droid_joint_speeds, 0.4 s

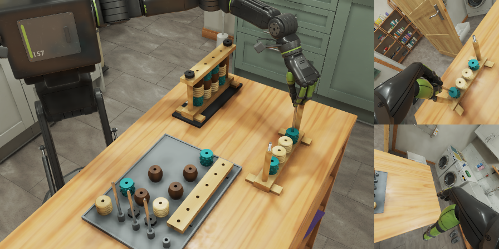R joints 91 33 -55 87 -121 100 -138, 579 -179 341, 0 0 -100, 100 0 0, 96, tips 15 -12 123, 21 106 124, 4 106 125, -13 107 122, -28 104 102. L joints 114 78 -117 62 100 -50 -6, 508 643 184, 4 1 -100, -98 -22 -4, 0, tips 15 -40 125, 24 -53 126, 6 -50 125, -10 -41 62, -21 -39 57. Torso joints 454. Base. Camera 1302 27 938, -71 24 -66, 34 94 -2

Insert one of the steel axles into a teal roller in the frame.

[0.00, 0.00, 0.00, 0.00, 0.00, 0.00, 0.00, 0.00, 0.000, 0.000, 0.000, 0.000, 0.000, 0.000, 0.000, 0.000, 0.000, 0.000, 0.000, 0.000, 0.000, 0.000, 0.000, -0.19, -0.05, 0.01, -0.10, 0.17, 0.11, -0.11, 1.00, 0.000, 0.000, 0.000, 0.000, 0.000, 0.000, 0.000, 0.000, 0.000, 0.000, 0.000, 0.000, 0.000, 0.000, 0.000, 0.000, 0.000, 0.000, 0.000]
